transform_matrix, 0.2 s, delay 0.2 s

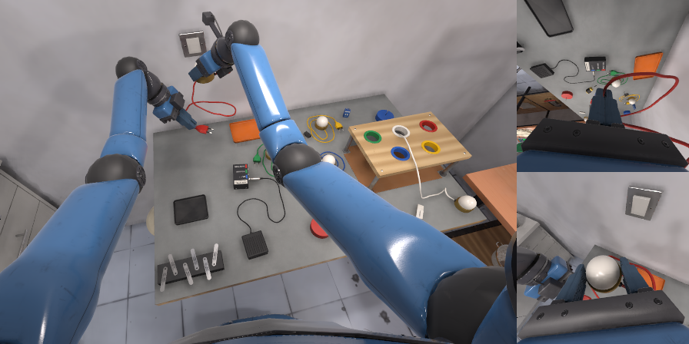R 803 61 1286, 55 51 -66, 68 -73 0, 61. L 727 124 1147, -1 -48 -88, 96 -24 12, 4. Base. Head -8 55. Camera 103 -10 1733, 57 -8 -82, -14 -99 0
right matrix: 0.483 0.682 0.549 0.803 0.449 -0.732 0.513 0.061 0.752 -0.002 -0.660 1.286; gripper: 0.061
left matrix: 0.270 0.963 -0.006 0.727 0.845 -0.240 -0.478 0.124 -0.462 0.125 -0.878 1.147; gripper: 0.004
base: 0.000 0.000 0.000
head: -0.139 0.959

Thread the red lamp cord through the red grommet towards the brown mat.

right matrix: 0.457 0.682 0.571 0.800 0.432 -0.732 0.527 0.058 0.777 0.006 -0.629 1.302; gripper: 0.052
left matrix: 0.302 0.953 0.027 0.726 0.844 -0.254 -0.472 0.124 -0.443 0.165 -0.881 1.147; gripper: 0.000
head: -0.139 0.958
